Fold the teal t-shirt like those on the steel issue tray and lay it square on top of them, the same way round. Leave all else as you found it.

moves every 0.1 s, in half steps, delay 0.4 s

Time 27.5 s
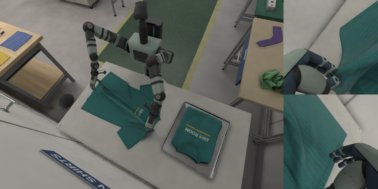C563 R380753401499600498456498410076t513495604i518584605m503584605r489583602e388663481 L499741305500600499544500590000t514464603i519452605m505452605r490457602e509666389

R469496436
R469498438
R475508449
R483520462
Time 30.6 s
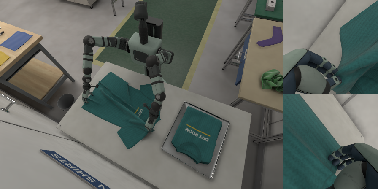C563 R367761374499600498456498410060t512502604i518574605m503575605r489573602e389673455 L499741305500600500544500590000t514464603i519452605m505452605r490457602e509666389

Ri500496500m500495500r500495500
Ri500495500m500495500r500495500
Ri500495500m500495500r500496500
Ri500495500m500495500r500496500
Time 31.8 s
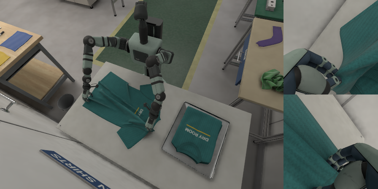C563 R367761374500600498456498410038t512507605i518558605m503557605r489556602e389673455 L499741305500600500544500590000t514464603i519452605m505452605r490457602e509666389

Ri500494500m500496501r500496500
Ri500494500m500496501r500496500
Ri500493500m500495500r500496500
Ri500493500m500495500r500496500
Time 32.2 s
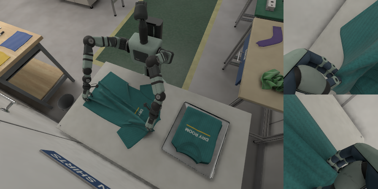C563 R367761373499600498456498410033t512507605i518552606m503552605r489551602e389673455 L499741305500600500544500590000t514464603i519452605m505452605r490457602e509666389

Ri500493499m500495500r500495500
Ri500493498m500495500r500495500
Rm500495500r500495500
Rt500505500i500499500r500495500
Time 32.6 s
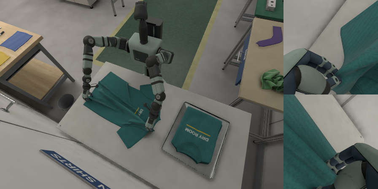C563 R367761373499600498456498410026t512506605i518545606m503546605r489546602e389673455 L499741305500600500544500590000t514464603i519452605m505452605r490457602e509666389

Rt501522497i499492496m500497498
Rt503537491i497484492m501493496
Rt505545483i496480488m501489494
Ri497484490m501490495
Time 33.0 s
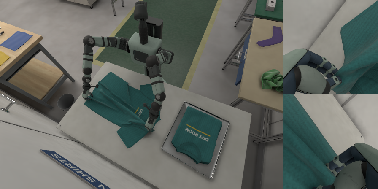C563 R367761374500600498456498410019t512507605i518539604m503539605r489540602e389673455 L499741305500600500544500590000t514464603i519452605m505452605r490457602e509666389

Rt505536483
Rt505537483i497484489
hold
Rt505537482
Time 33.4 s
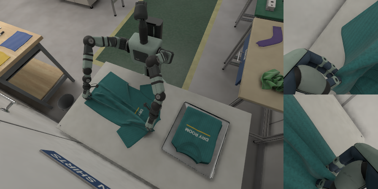C563 R367761374500600499456498410001t512521604i517534602m504535603r489538602e389673455 L499741305500600500544500590000t514464603i519452605m505452605r490457602e509666389

hold
hold
R501504503
R501502503
hold
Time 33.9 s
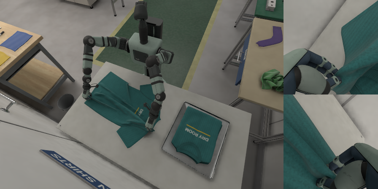C563 R367761374500600498456498410001t513522604i517535603m504536604r489538602e389673455 L499741305500600500544500590000t514464603i519452605m505452605r490457602e509666389

hold
R499498502
R500492500 L500496500
R499480497t505537482 L500494500
R498466495 L500490500
R496456494502500501500 L501488498
R496452492 L501488498
R496452492 L501488498
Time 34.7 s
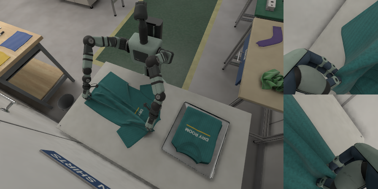C563 R366760374500600499456499410001t513523604i517536603m504536604r489538602e389673455 L499741304500600500544500590000t514464603i519452605m505452605r490457602e509666389

R496452492 L499488497
R494450492 L499488497
R494452492 L499488497
R496456492501500498500 L501488498
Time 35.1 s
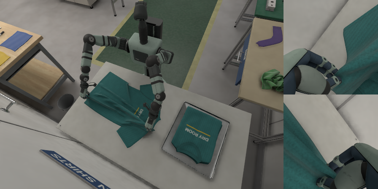C563 R365752372499600499456499410000t513523604i517536603m504536604r489538602e391669456 L498738304500600500544500590000t514464603i519452605m505452605r490457602e510665389

R498464495 L501490498
R499474497 L500492500
R498482499
hold
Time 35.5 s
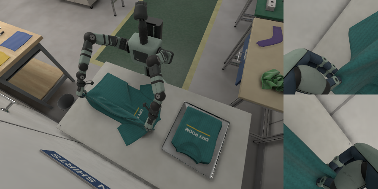C563 R364742370499600499456499410000t513523604i517536603m504536604r489538602e394666456 L498736303500600500544500590000t514464603i519452605m505452605r490457602e510665389

L502498501
hold
hold
hold
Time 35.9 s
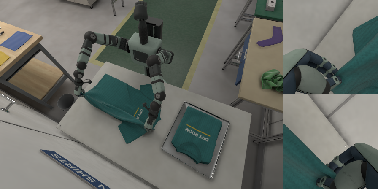C563 R363736369500600500456500410000t513523604i517536603m504536604r489538602e395664456 L497735302500600500544500590000t514464603i519452605m505452605r490457602e511664389

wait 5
R500490500497500501500 L502492501499500502500
R498482499497500503500 L500482500497500503500
R495466496492500504500 L499466496492500504500
R492452493490500505500e497496508 L498452493488500504500
R488440492487500506500 L497440490485500505500
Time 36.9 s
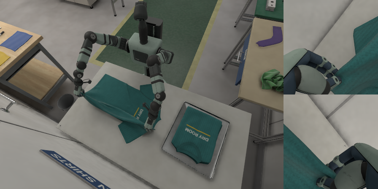C563 R363736369500600500456500410000t513523604i517536603m504536604r489538602e395664456 L497734302500600500544500590000t514464603i519452605m505452605r490457602e511664389

R487436489485500507500 L496434488485500507500
R488436487484500509500 L495436485484500509500
R486436485484500509500 L493438483484500509500
R487442483485500507500 L492444480485500507500
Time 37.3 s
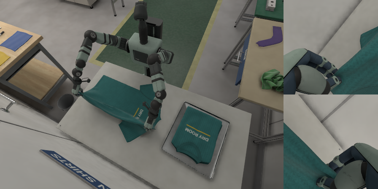C563 R361728367497600494456493411000t513523604i517536603m504536604r489538602e395662459 L497726300497600493544507590000t514464603i519452605m505452605r490457602e512661392

R486446480483500507500 L491448478483500507500
R485452476480500510500 L490454475480500510500
R484458473479500512500 L488458473479500512500t504470481
R485466471477500511500 L487464470477500511500
